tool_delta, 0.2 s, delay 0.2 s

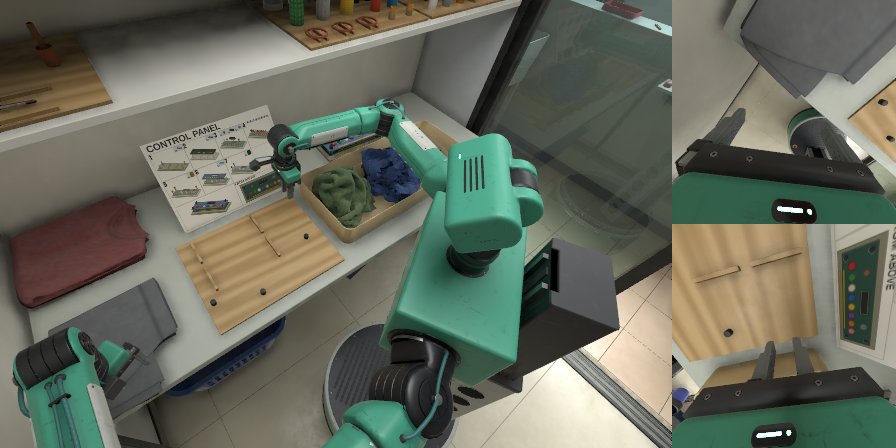R -110 787 748, 1 100 1, -55 0 84, 26. L -379 732 139, -1 100 0, 41 0 91, 110. Base. Camera 1752, 5 78 62, 100 -6 0

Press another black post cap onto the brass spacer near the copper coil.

R505402536501500500500 L500500500
